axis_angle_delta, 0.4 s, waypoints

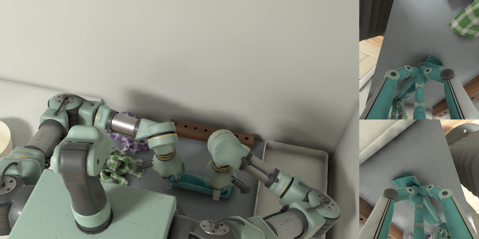R 396 -196 61, 4 1 -100, -49 87 -1, 1, tips 0 -9 143, 7 4 143, -7 4 143. L 400 -47 61, 6 -9 -99, 51 86 -4, 0, tips 0 9 143, 6 -5 143, -3 -1 141. Camera -302 -239 1205, 63 15 -76, 24 -97 0

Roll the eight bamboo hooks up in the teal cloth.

right position: -0.6 0.0 -1.6; rotation: -0.15 -0.99 0.00 1.2; gripper: 1.6; thumb: 0.0 1.9 -1.2; index: -2.5 -1.4 -2.0; middle: 2.3 -1.3 -1.9
left position: -0.5 0.0 -1.6; rotation: 0.03 -1.00 -0.03 2.1; gripper: 1.7; thumb: 0.0 -1.8 -1.1; index: -2.4 1.5 -2.0; middle: 2.0 1.1 -1.7
